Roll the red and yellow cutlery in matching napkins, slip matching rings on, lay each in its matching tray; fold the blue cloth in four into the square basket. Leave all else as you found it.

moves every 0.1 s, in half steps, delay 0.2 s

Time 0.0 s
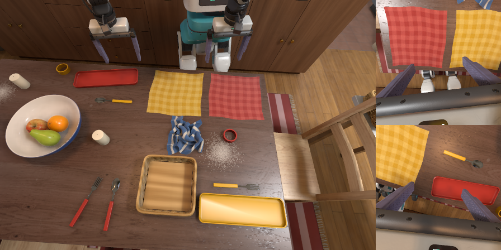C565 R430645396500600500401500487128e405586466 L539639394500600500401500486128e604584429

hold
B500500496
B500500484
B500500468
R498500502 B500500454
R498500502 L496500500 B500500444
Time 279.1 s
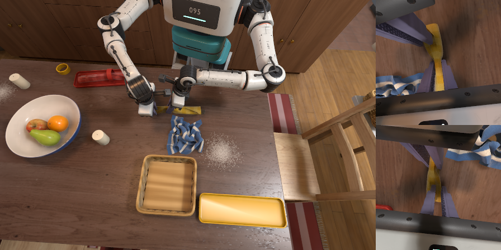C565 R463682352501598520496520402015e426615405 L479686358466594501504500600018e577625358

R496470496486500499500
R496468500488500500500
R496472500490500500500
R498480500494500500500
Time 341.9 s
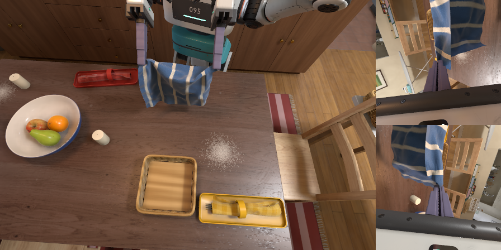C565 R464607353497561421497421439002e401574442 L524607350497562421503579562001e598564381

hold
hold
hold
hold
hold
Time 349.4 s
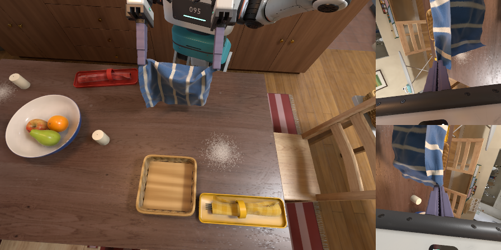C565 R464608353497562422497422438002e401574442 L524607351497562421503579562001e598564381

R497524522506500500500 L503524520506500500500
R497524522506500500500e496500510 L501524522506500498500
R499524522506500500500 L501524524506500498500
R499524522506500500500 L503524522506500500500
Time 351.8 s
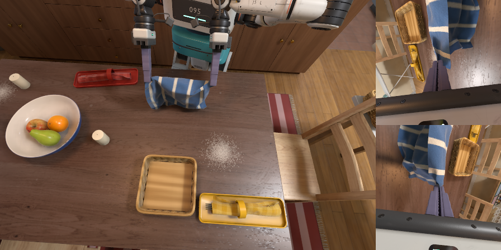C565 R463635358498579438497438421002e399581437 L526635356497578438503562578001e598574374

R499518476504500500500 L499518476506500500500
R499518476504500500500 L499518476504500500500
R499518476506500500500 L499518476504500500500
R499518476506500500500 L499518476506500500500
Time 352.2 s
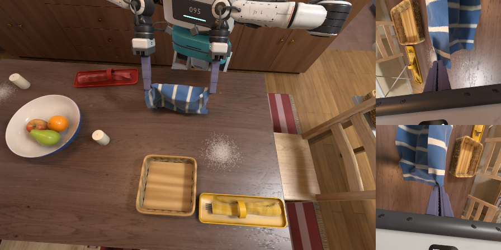C565 R463639353498581441497441420002e401583433 L525639350497581441503559581001e600578372

R499518476504500500500 L499518476506500500500
R499518476504500500500 L499518476504502498500
R499518478504500498500 L499518476504500500500e502506498
R499518476504500498500 L499518476504500500500
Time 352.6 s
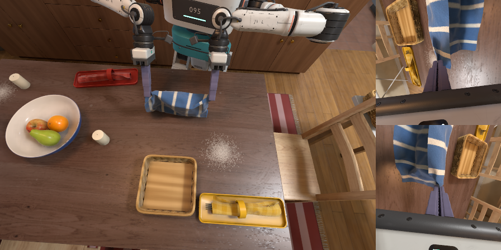C565 R463644347497583444497444417002e403585429 L525643345498583445503555583001e601582371

R499518476504500500500 L499516476504500500500
R499518476506500500500 L499518476506500500500
R499518476506500500500 L499518476506500500500
R499516476504500500500 L499518476504500500500
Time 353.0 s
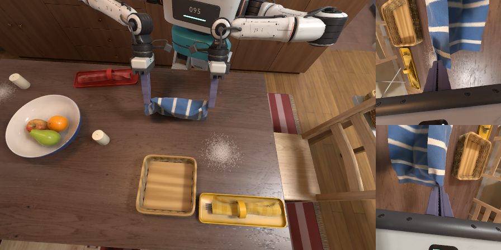C565 R462648342498585447497447415002e406587425 L525647339498585447503553585001e601584370

R499516476504500500500 L499516476504500500500
R499516474504500500500e517504483 L499518476506500500500
R499516474504500500500e517506483 L499518476506500500500
R499516476504500498500e517508483 L499516476504500500500
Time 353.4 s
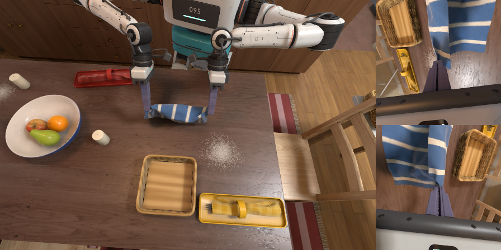C565 R462652337498587451497451413002e409590421 L525651334498587451504549587001e601587368

R499518476506500498500 L499516476504500500500
R499518476506500500500 L499516476504500500500
R499518476504500500500 L499518476506500500500
R499516476504500500500 L499518476
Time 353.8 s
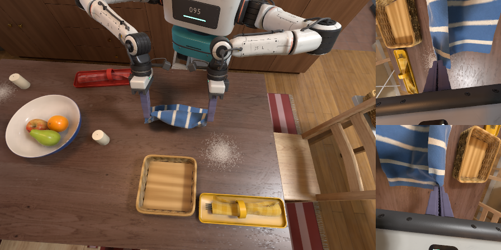C565 R462656331499589455496455411002e412591417 L524655328498589455503545589001e600589367

R499516474504500500500 L499518476504500500500
R499516474504500500500 L499518476506500500500
R499518476504500500500 L499516476506500500500
R499516478504500500500 L499514478504500498500
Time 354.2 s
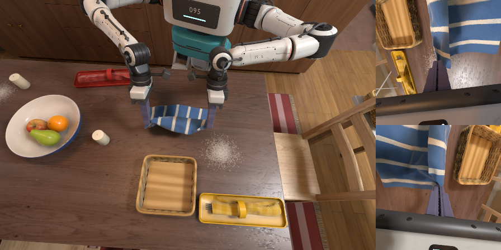C565 R462659325498591458497458409002e417594413 L524659323498591458503542591001e599592366

R501514482504500500500 L499514480
R499510486 L501510486502500500500
R498504492502500500500 L500506492
R500502496
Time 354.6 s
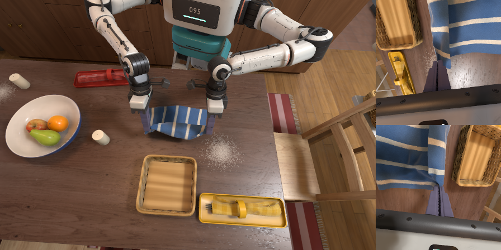C565 R462663320498592462497462408002e421598409 L524663318499592461504539592001e597594364

hold
R500500500 L500500500
L500500500502500500500
hold
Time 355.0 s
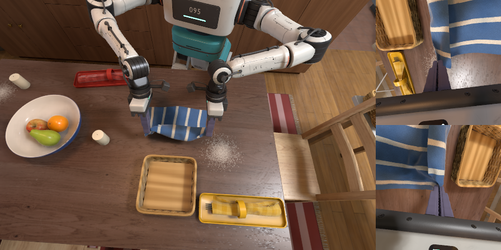C565 R462664319498593463497462407002e423598408 L524664317499593462504538592001e597595364

hold
R498500500
R494500502 L498500500
R488500502 L496500502
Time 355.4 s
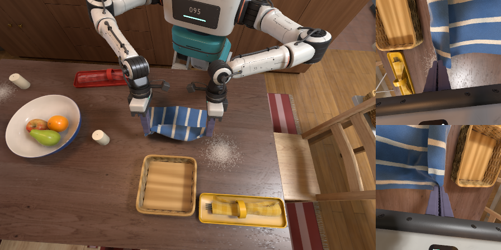C565 R462664319498593462497462407002e423598408 L524664317498593463504537593001e597595364

R486500501 L494500502
R482500503 L492500502e494492500
R480500503 L492500502
R482500505 L494498504
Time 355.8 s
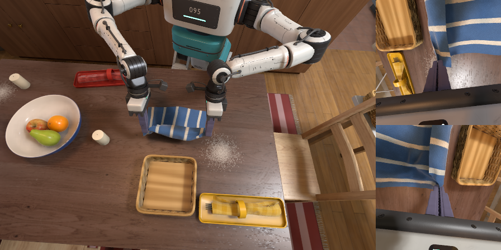C565 R459664319498593462497462407002e421598409 L523664317498593463504537593001e596595364

R484502507 L496500508
R488500512 L496500512498500500500
R493500518498502500500 L499500516
R497500522 L501500522498500500500
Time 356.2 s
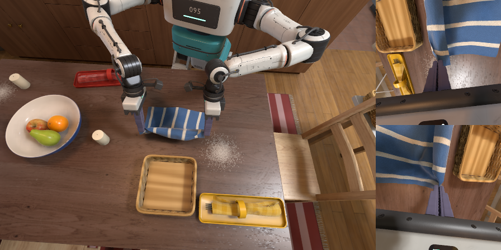C565 R455664321499593462497462407002e418599411 L522664318498593463504537593001e595594364

R499500524498500500500e481488517 L503500524498500500500
R499500526498500500500 L503500524
R499500526498500500500 L503500526498500500500
R499502524 L501502526
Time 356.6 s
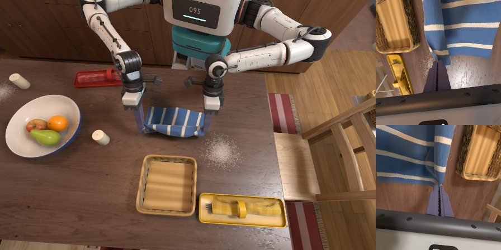C565 R455664325498592461496461408002e414597414 L521663322498592461504539592001e596593364

R501504524 L501506524
R499506524 L501508522500500498500
R499508524 L501508524
R499508522500500500500 L503508524
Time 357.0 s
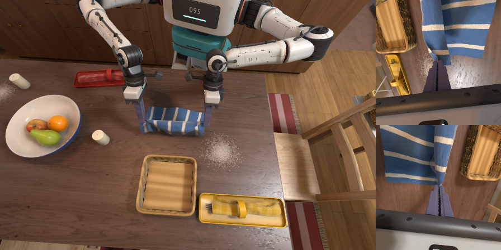C565 R455664331499592460496460409002e410596417 L522664328498591460504540591001e597593365

R501508522 L503510522
R501508522 L503510522e500494502
R499510522 L501510522
R499510522 L501510522
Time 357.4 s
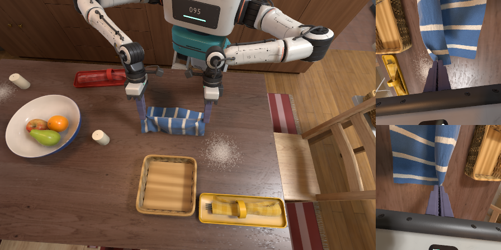C565 R455666336499591459496459409002e407596420 L522666333498591459504541591001e597593365

R501512520504500500500 L501512520504500498500
R501514516506500500500 L501514516506500500500
R499516514506500500500 L501516514506500500500
R499516516506500500500 L501516514506500498500
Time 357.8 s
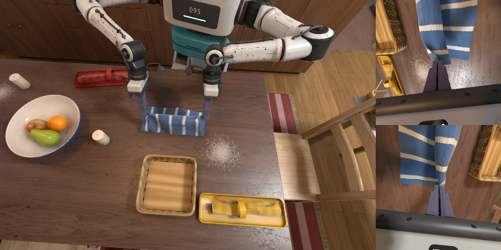C565 R455668341499592460496460408002e405597422 L522668338498592460504540592001e597593365

R499516516508500500500e502498498 L501516516506500498500
R499518514508500500500 L501516516508500500500
R501516514506500500500 L501516514508500500500
R499516514506500500500 L502516512508500498500
